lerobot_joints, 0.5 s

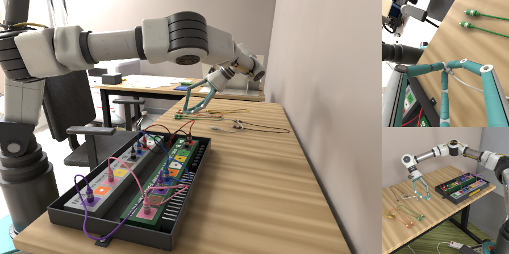R joints 116 32 -120 62 -34 95 -123, 590 -98 79, -54 40 -74, 60 -43 -68, 9, tips 0 -10 198, 11 5 199, -11 4 199. Torso joints 152. Base. Camera 187 -887 346, 44 82 -36, 89 -46 2
{"j1.pos": 116.3, "j2.pos": 32.0, "j3.pos": -120.1, "j4.pos": 62.4, "j5.pos": -33.6, "j6.pos": 95.4, "j7.pos": -123.2, "grip.pos": 5, "thumb_x.pos": 0.0, "thumb_y.pos": -9.5, "thumb_z.pos": 198.4, "index_x.pos": 10.9, "index_y.pos": 4.7, "index_z.pos": 198.9, "middle_x.pos": -10.5, "middle_y.pos": 4.3, "middle_z.pos": 199.0, "t1.pos": 152.3, "forward.pos": 0.0, "left.pos": 0.0, "turn_left.pos": 0.0}

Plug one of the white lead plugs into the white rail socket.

{"j1.pos": 117.3, "j2.pos": 51.5, "j3.pos": -121.8, "j4.pos": 85.3, "j5.pos": -31.2, "j6.pos": 92.0, "j7.pos": -119.5, "grip.pos": 0, "thumb_x.pos": 0.0, "thumb_y.pos": -8.0, "thumb_z.pos": 197.9, "index_x.pos": 2.9, "index_y.pos": 3.7, "index_z.pos": 196.9, "middle_x.pos": -2.7, "middle_y.pos": 3.1, "middle_z.pos": 196.8, "t1.pos": 152.1, "forward.pos": -0.1, "left.pos": 0.1, "turn_left.pos": 0.0}
